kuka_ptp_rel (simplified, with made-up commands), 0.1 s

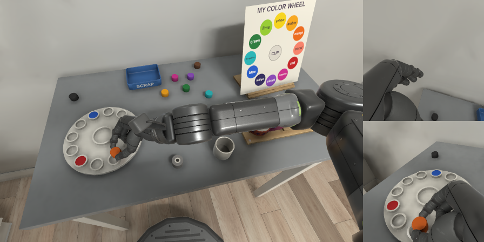R joints 85 25 -91 122 44 -42 97, 351 142 51, -35 61 -71, 87 49 0, 10, tips 15 29 124, 15 63 125, 6 45 63, -10 43 55, -22 42 51. L joints 41 77 14 122 77 -87 84, 456 376 298, 45 -55 -71, -77 -64 0, 96, tips 15 12 123, 21 -106 124, 4 -106 125, -13 -107 122, -28 -104 102. Torso joints 186. Base. Camera 150 -3 456, 57 -5 -82, -7 -100 1

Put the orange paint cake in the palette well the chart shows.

R: PTP_REL {A1 -0.20, A2 -0.29, A3 -0.04, A4 -0.23, A5 -0.28, A6 -0.04, A7 0.08}
R: GRIP(0.0)
